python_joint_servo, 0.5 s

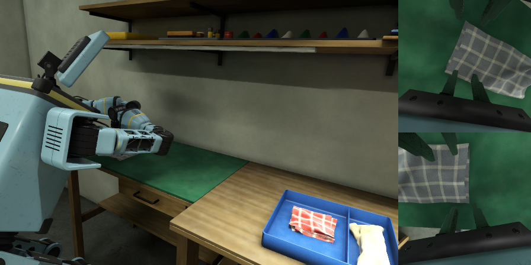R joints 108 15 -74 105 75 -101 77, 459 -1 50, 7 8 -99, 15 -99 -7, 34. L joints 121 9 -86 69 90 -97 -111, 573 31 54, -9 4 -100, -15 99 6, 32. Torso joints 324. Base. Camera -425 -947 513, 85 46 -27, 49 -87 5
right.servo_j([1.881, 0.266, -1.283, 1.838, 1.317, -1.760, 1.344])
right.gripper.move(0.034)
left.servo_j([2.111, 0.150, -1.507, 1.199, 1.577, -1.697, -1.933])
left.gripper.move(0.032)
torso.move(0.324)
base.move(0.000, 0.000, 0.000)

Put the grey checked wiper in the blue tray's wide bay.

right.servo_j([1.858, 0.254, -1.271, 1.805, 1.314, -1.770, 1.493])
right.gripper.move(0.037)
left.servo_j([2.111, 0.020, -1.532, 1.047, 1.527, -1.688, -2.136])
